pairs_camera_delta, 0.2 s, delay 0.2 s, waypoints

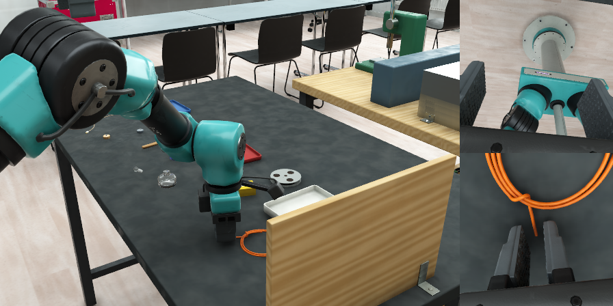R -9 154 964, 3 90 43, 12 42 -90, 18. L -257 -246 814, 3 90 43, 46 37 -81, 94. Camera 1391, -3 -90 -43

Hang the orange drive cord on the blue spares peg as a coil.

R: position x=+0 y=+11 z=+5 rotation rx=+0.0 ry=+0.8 rz=+0.4
